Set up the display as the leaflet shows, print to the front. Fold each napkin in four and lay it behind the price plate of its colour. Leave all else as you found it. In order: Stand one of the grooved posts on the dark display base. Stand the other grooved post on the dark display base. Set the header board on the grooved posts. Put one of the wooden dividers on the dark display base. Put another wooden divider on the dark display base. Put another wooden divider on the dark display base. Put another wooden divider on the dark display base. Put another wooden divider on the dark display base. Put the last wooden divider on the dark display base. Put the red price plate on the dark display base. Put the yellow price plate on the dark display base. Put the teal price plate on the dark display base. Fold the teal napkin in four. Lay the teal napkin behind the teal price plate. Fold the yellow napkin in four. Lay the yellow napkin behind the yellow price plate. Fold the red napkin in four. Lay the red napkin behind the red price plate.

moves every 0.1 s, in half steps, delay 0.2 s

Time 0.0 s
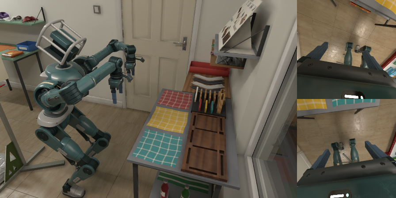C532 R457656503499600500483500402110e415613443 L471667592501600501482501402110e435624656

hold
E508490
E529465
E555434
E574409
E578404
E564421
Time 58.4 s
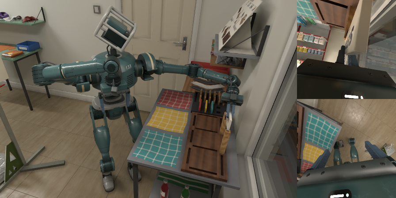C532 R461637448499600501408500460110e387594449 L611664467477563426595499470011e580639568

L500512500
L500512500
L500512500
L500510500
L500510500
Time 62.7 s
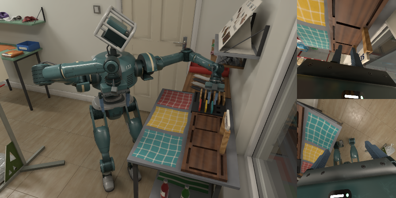C532 R461637448499600501408500460110e387594449 L599670512489591460595498470027e570621600

L506526594532500489500
L504526596532500489500
L504526598530500491500
L506526598530500491500
L506524598530500489500
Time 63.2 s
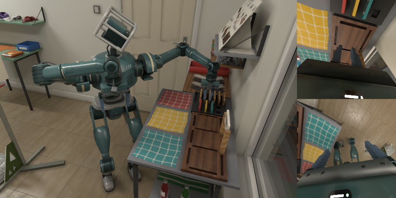C532 R461637448499600501408500460110e387594449 L601676537498599487595498470027e564613608

L506524596530500489497
L508526594528500491500e479480513
L510530591524500493500
L514534589520498495500
L516536587516498495500
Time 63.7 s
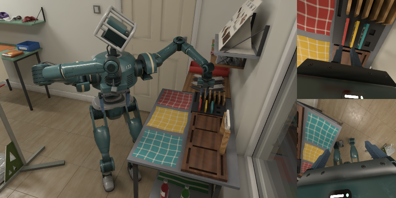C532 R461637448499600501408500460110e387594449 L602683563506599514595498469024e557605613

L519538585512500495500
L519540583512500496500
L519540581510500496500
L517536573510500496500
L512526557508500496500e500508504
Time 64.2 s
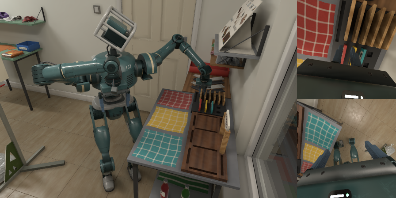C532 R461637448499600501408500460110e387594449 L607692586510596528595499469024e554602615

L507516534e500506504
L505508516
hold
hold
hold
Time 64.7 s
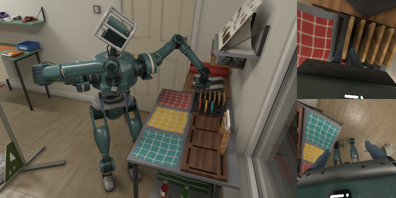C532 R461637448499600501408500460110e387593449 L609698598512594533595498469024e554602615

L500502502502500500500
L502508508
L505516516
L509524524
L509530526
L509532524502498500500
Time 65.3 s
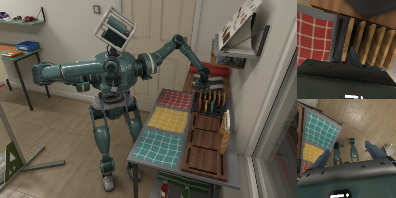C532 R461637448499600501408500460110e387593449 L610700600512593534595499469024e554603615

L507534520
L507532518
L503524514
L502514508
L502508502
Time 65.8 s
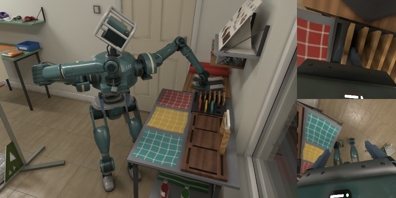C532 R461637448499600501408500460110e387593449 L612708606511593534595499470024e557606613

hold
hold
hold
L498500500500500500476
hold
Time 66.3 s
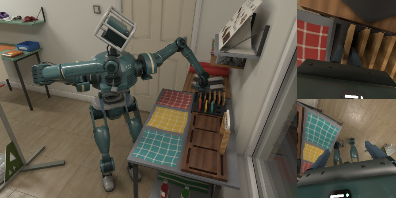C532 R461637448499600501408500460110e387593449 L612710607512593534595499470024e558607613

hold
hold
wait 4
L502494500
L500488500
L500478500
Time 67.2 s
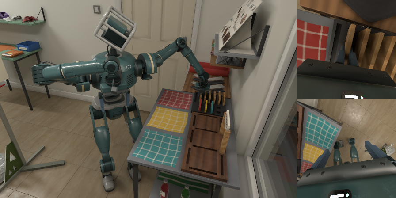C532 R461637448499600501408500460110e387593449 L612710607512593534595499470011e558607613

L500470500
L500464498e481488513
L498462496
L498462492
L496462492
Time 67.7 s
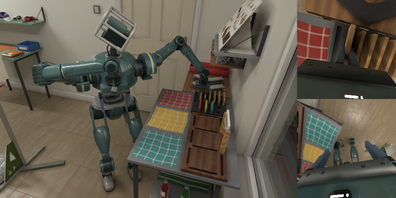C532 R461637448499600501408500460110e387593449 L612704607512593534595499470011e555604614

L496464490
L496468492
L498476494
L498486496
L500494496
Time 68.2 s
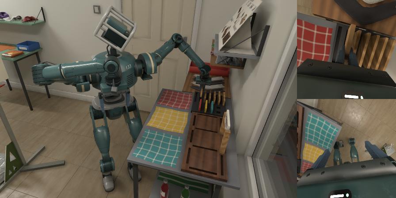C532 R461637448499600501408500460110e387593449 L612695605512593534595499470011e552600616

hold
hold
hold
L495498488
L489496474
L480494449
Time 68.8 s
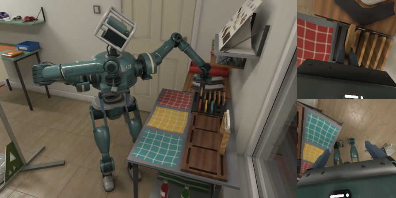C532 R461637448499600501408500460110e387593449 L611693604512593535595499470011e551600616

L473492427
L470490413e516510489
L468490411
L468490409500502500500
L468490409500504502500
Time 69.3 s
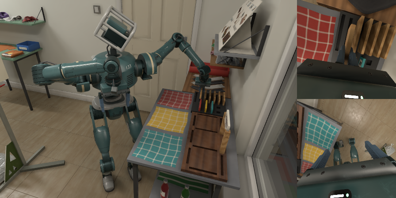C532 R461637448499600501408500460110e387594449 L606691590512593535595499470011e553600614

L470494407500510502500
L472496407500516500500
L474498407500524500500
L474498405500530502500
L474500405500532502500
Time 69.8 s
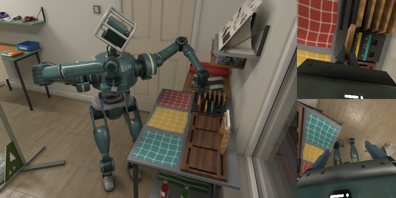C532 R461637448499600501408500460110e387594449 L598689565514593534593499464011e561605608

L474500405500534500500
L476500405500534500500
L476500405500534500500
L476500405500534500500
L474500403498534500500
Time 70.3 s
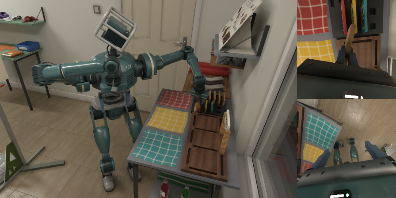C532 R461637448499600501408500460110e387594449 L592689540523593528579500439011e572620597

L474498403498532500500e519576421
L476498403500532500500e514568414
L476500405500534500500e508558414
L474502403500534500500e504548414
L474500403500534500500e500534414
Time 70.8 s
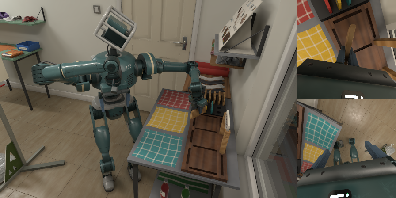C532 R461637448499600501408500460110e387593449 L585689515529593520558500418011e578640578

L476500403500532500500e497512416
L480504403500530500500e495500420
L484506401498530500500
L488510401498530500500
L490512402498528502500
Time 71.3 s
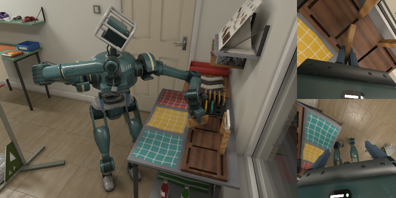C532 R461637448499600501408500460110e387593449 L579690489534593512531501405011e578647554

L490512402500528500500
L490512402500528500500
L490512402498528500500
L490512400498528500500
L490512402498528500500
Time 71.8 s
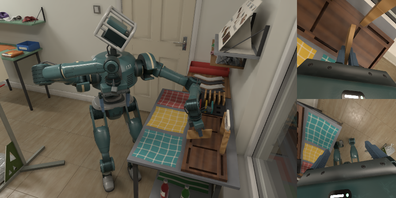C532 R461637448499600501408500460110e387593449 L576693463535594503506501400011e572649534

L490514402498528500500
L490514402498528500500
L492518404498526500500
L497528416498520500500
L501538430498514500500
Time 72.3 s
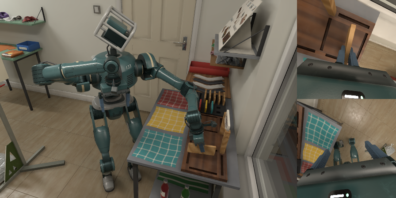C532 R461637448499600501408500460110e387593449 L573696437535594494480501402011e561648514

L504536452
L507528474
L506518490
hold
hold
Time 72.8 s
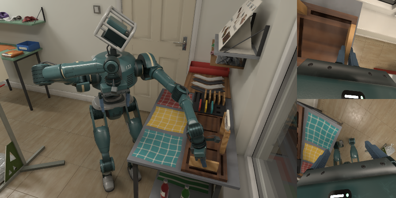C532 R461637448499600501408500460110e387593449 L573704421534594490469501405011e547646501

hold
hold
L502504500
L502508500
L500510500
L500508500
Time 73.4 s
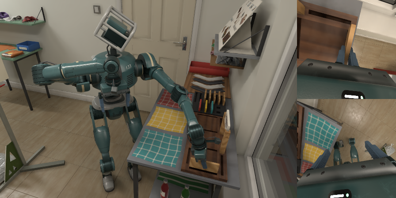C532 R461637448499600501408500460110e387594449 L574705421534594490470501405011e546647500

L500508500
L500510500
L500510500
L502508500
L500508500
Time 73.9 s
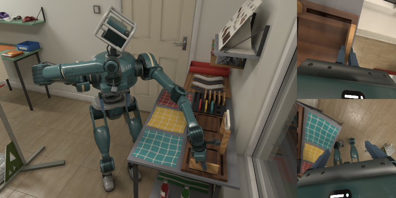C532 R461637448499600501408500460110e387594449 L574708421534594490470501405011e545648500

L500510500
L500510500
L500510500
L498510500
L500510500
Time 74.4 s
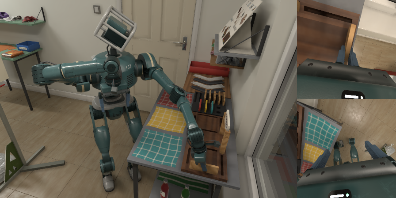C532 R461637448499600501408500460110e387594449 L574710421534594490470501405011e544648500

L500508500
L500510500
L500514500
L500500500
hold
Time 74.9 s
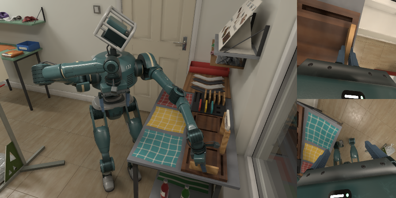C532 R461637448499600501408500460110e387593449 L574712421534593490469501405011e543649499

L500500500500500500500
hold
hold
hold
L500502500500500500514
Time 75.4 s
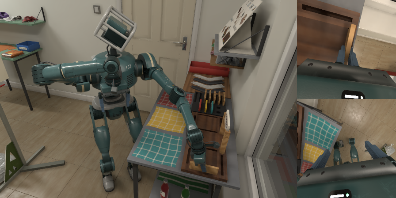C532 R461637448499600501408500460110e387594449 L574712421534593490469501405011e543649499

hold
L500500500
hold
hold
hold
L498486502
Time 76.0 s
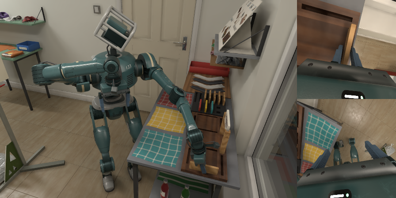C532 R461637448499600501408500460110e387594449 L574712421534593490469501405025e543649499

L496472504
L496452510500498500500
L495440520502494500500
L500442542502488500500
L505456564500482500500
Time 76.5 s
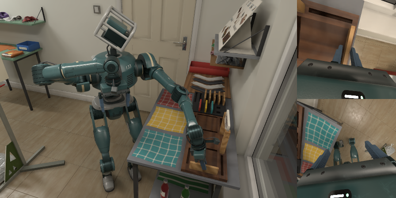C532 R461637448499600501408500460110e387594449 L573705422534593490471501404025e547648501

L513476585500474500500
L514486597502470500500
L514490601502468502500
L514492603502468502500
L516492603502468500500e541512574
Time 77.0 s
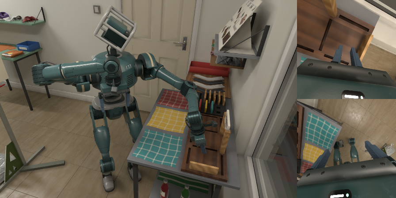C532 R461637448499600501408500460110e387594449 L575695441536593497490501400025e562646515

L516492603502468500500
L516492601500468500500
L516492603500468502500
L516492603502468502500
L516490601502466500500
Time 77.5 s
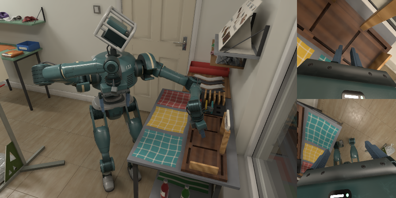C532 R461637448499600501408500460110e387594449 L579693468536593507519500402025e573648535

L518494601502468500500
L520496601502470502500
L524498599500470502500
L528498597500470500500
L530500595502472500500
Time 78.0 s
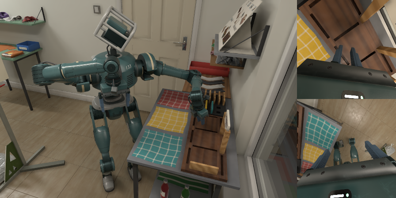C532 R461637448499600501408500460110e387594449 L584691494532593516545500411025e579645557

L530500595500472500500
L530500595500472500500
L530502595500470500500
L530502595500470500500
L530500595500472500500
